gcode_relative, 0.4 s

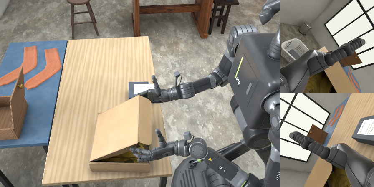R 452 -94 189, 73 68 0, 65 -70 -28, 73, tips 123 19 41, 21 106 124, 4 109 125, -12 109 121, -34 116 93. L 459 86 179, 66 -74 -9, -71 -66 22, 75, tips 123 -19 41, 22 -111 122, 4 -108 125, -12 -107 121, -34 -117 92. Base. Camera 509 689 1088, -4 -69 -73, -100 7 0

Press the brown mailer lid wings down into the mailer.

T1 G91 G1 X-14.7 Y-7.0 Z-14.6 A0.2 B-1.3 C2.3 S71.2
T1 M100 (ring) -0.1 1.0 0.2
T2 G91 G1 X-19.4 Y-5.8 Z-15.7 A0.1 B-1.4 C1.4 S71.6
